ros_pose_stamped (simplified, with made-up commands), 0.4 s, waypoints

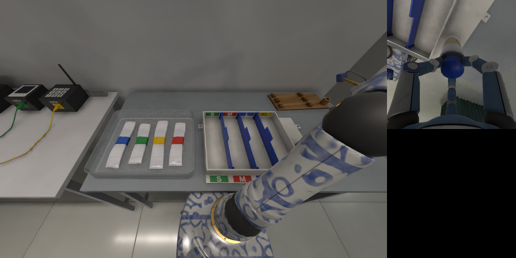R 329 -369 230, 1 2 -100, 0 -100 -2, 37, tips 0 -25 145, 24 15 145, -22 14 145. Base. Head 0 52. Camera 15 152 568, 62 0 -78, 0 -100 0
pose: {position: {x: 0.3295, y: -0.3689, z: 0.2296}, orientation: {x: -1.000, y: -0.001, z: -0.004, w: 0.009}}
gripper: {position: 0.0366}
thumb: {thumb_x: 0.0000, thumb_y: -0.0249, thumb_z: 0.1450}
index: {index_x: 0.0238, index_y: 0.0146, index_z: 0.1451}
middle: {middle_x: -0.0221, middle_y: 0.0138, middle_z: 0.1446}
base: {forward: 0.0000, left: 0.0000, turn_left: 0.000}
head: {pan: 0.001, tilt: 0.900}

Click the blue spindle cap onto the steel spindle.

pose: {position: {x: 0.3307, y: -0.3693, z: 0.2345}, orientation: {x: -1.000, y: 0.000, z: -0.001, w: 0.013}}
gripper: {position: 0.0216}
thumb: {thumb_x: 0.0000, thumb_y: 0.0069, thumb_z: 0.1272}
index: {index_x: -0.0148, index_y: -0.0096, index_z: 0.1167}
middle: {middle_x: 0.0150, middle_y: -0.0092, middle_z: 0.1169}
base: {forward: 0.0000, left: -0.0001, turn_left: 0.000}
head: {pan: -0.002, tilt: 0.898}
